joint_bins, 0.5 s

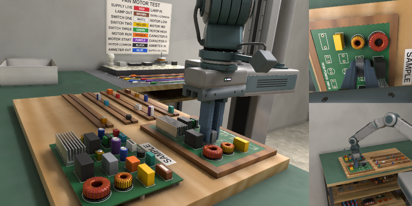R joints -35 60 21 70 -23 55 -38, 499 465 49, 0 -1 -100, 99 13 0, 12. Torso joints 537. Camera 784 785 216, -45 -86 -26, -89 45 6

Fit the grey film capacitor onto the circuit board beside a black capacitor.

127 133 127 125 127 126 128 0 128
